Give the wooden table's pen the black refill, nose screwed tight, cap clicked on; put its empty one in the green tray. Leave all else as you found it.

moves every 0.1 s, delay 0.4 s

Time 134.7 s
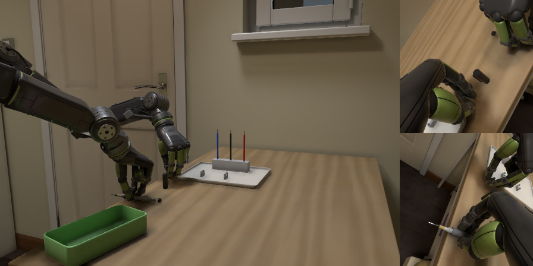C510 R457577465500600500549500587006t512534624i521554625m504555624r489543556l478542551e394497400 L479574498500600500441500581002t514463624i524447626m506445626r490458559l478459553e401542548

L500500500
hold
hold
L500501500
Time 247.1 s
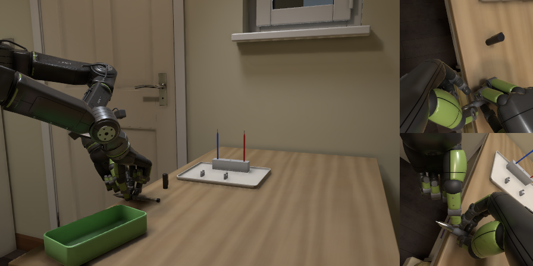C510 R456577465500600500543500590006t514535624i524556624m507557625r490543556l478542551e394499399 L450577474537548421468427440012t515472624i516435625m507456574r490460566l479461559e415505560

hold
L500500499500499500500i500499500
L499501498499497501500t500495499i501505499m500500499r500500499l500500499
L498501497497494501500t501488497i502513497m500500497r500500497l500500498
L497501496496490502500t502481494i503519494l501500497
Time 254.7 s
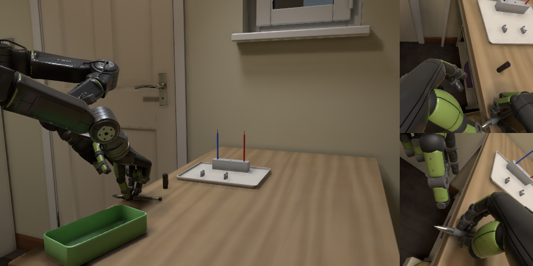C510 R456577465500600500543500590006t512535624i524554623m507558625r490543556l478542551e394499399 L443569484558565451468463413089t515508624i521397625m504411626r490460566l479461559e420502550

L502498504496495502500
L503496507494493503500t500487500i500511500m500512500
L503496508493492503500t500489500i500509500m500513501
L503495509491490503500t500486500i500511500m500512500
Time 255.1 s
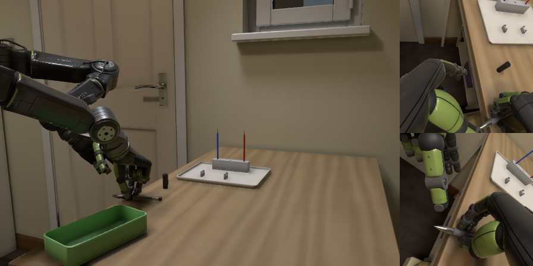C510 R456577465500600500543500590006t512535624i524554623m507558625r490543556l478542551e394499399 L443569484558565451468463413096t515512623i524395624m506395626r490460566l479461559e420502550

L503494511490488504500t500486500i500510500m500512500
L504492514487485505500t500489500i500510500m500512500
L503490515483481506500t500491500i500512500m500512500
L503488516480477507500t500496500i500509500m500507500
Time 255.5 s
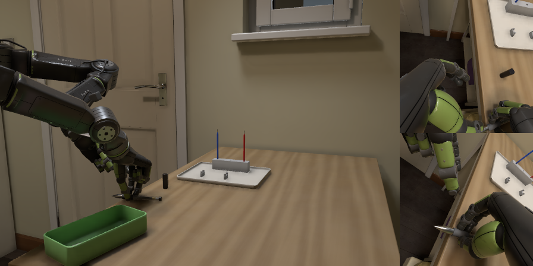C510 R456577465500600500543500590006t512535624i524554623m507558625r490543556l478542551e394499399 L444567486560563451478454414068t515494624i524411626m506411625r490460566l479461559e419502554

L503486516478474508500t501491498i500505499m500505498r500500499l500499499
L503483515474470508500t500497500i500504500m500504500r500499500l500499500
L504480513471467508500t501491498i500507499m500506499r500500499l500500499
L506478510469464509500t502481494i499513497m500510497r500500497l500500498
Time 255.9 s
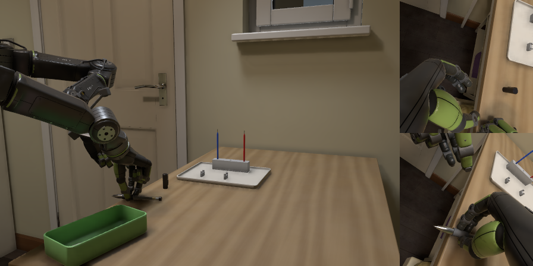C510 R456577465500600500543500590006t512535624i524554623m507558625r490543556l478542551e394499399 L445564492567558454502437423038t515478624i523425626m506426626r490460566l479461559e414501562

L508476507468462509500t500496499i500503499m500502499r500501500l500501500
L511475503468460509500t499508502i500496501m500497501r500500501l500500501
L516475499468459510500i501493502e493494508
L520477495469460510500e498494503
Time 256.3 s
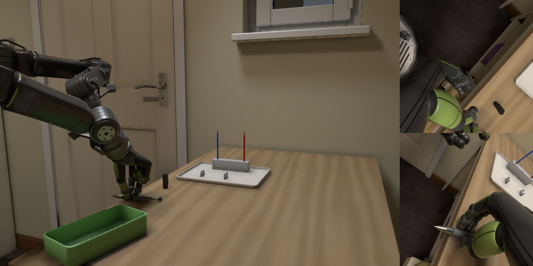C510 R456577465500600500543500590006t512535624i524554623m507558625r490543556l478542551e394499399 L448555500580551469542415470020t516469623i523435625m506434625r490460565l479461559e405499576

L524479491470461510500m500499501
L527484488472462511500
L529488485473462513500
L528495483475464515500
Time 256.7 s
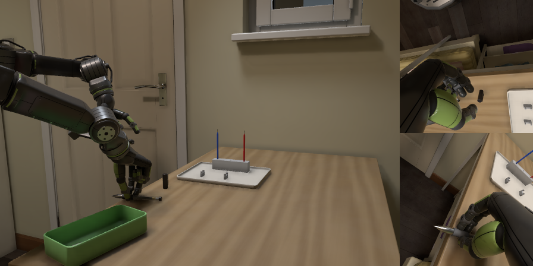C510 R456577465500600500543500590006t512535624i524554623m507558625r490543556l478542551e394499399 L452546502584553493552421533022t515471624i523434625m506434625r490460566l478461559e402498579

L526502483477467515500
L523508484478468516500
L519514486480470517500
L515518488483473517500
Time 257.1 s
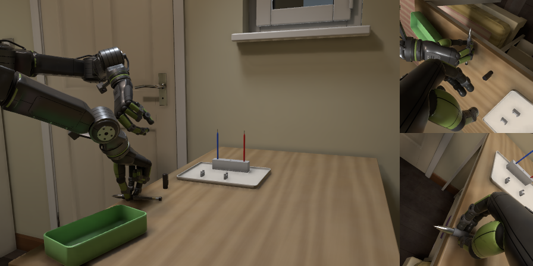C510 R456577465500600500543500590006t512535624i524554623m507558625r490543556l478542551e394499399 L463539498571569514526455586026t515474624i524433625m506433625r490460566l478461559e405498576

L511521490485476516500
L508521492488479515500e504508491
L506520495490482513500
L503518496492486511500
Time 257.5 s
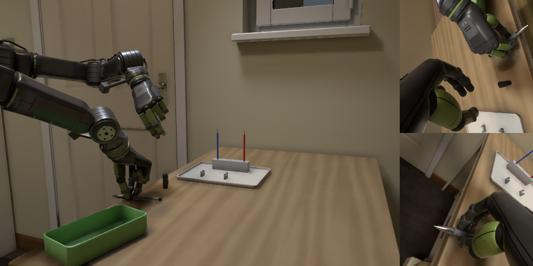C510 R456577465500600500543500590006t512535624i524554623m507558625r490543556l478542551e394498399 L473543492542589517486488598026t515474624i524433625m506433625r490460566l478461559e410503568

L501517497493488510500
L501513498494490508500
L500512499496492507500
L500511499498495505500
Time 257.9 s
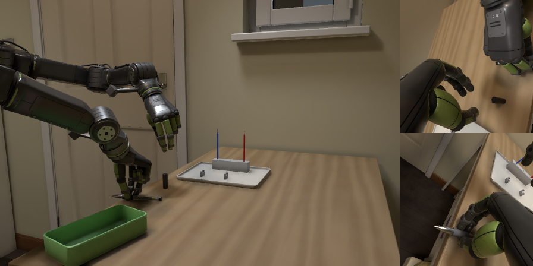C510 R456577465500600500543500590006t512535624i524554623m507558625r490543556l478542551e394498399 L476552488516598508456500590026t515474624i524433625m506433625r490460566l478461559e412507564

L500512499499498502500
L500512499
L500513499
L499510499
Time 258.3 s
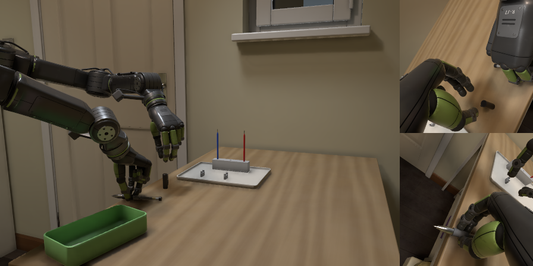C510 R456577465500600500543500590006t512535624i524554623m507558625r490543556l478542551e394498399 L476559487502600501442500581026t515474624i524433625m506433625r490460566l478461559e412511562

hold
hold
hold
hold
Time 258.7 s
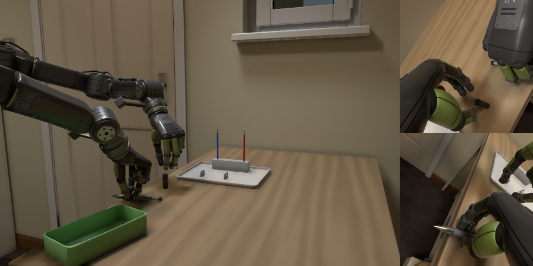C510 R456577465500600500543500590006t512535624i524554623m507558625r490543556l478542551e394498399 L476565487500600500440500580026t515474624i524433625m506433625r490460566l478461559e412513561

hold
hold
L500499499
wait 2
L499503500t500499500i500501500m500501500
L498506500
L498509500
L499511500
L500510499
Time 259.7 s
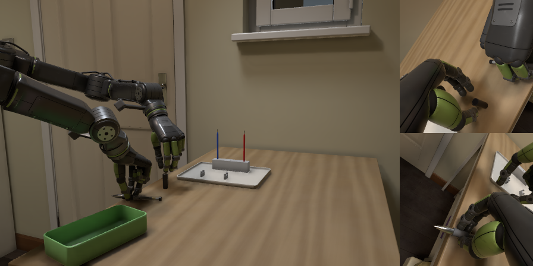C510 R456577465500600500543500590006t512535624i524554623m507558625r490543556l478542551e394498399 L476566487500600500441500580026t515474624i524433625m506433625r490460566l478461559e412514561

L500508499
hold
hold
hold
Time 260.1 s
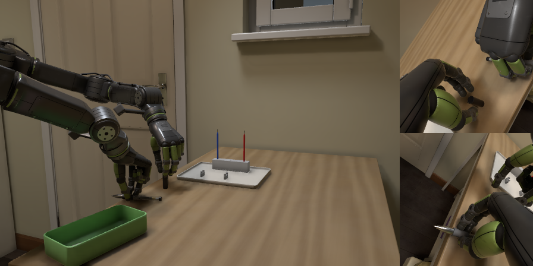C510 R456577465500600500543500590006t512535624i524554623m507558625r490543556l478542551e394498399 L475570488500600500441500580024t515473624i524434625m506434625r490460566l478461559e411515561

Lt500496500i500505500m500505500
hold
Lt500496500i500505500m500505500
L500500499t500497500i500505500m500506500
Lt500497500i500505500m500505500
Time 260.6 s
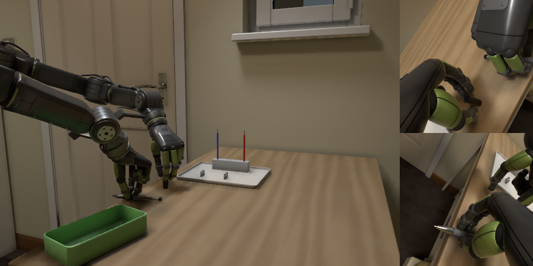C510 R456577465500600500543500590006t512535624i524554623m507558625r490543556l478542551e394498399 L475572487500600500441500581024t515473624i524434625m506434625r490460566l478461559e411516561

Lt500497500i500506500m500506500
Lt500496501i500506500m500506500
Lt500501500i500506499m500501499
Lt500496499i499502499m500501499
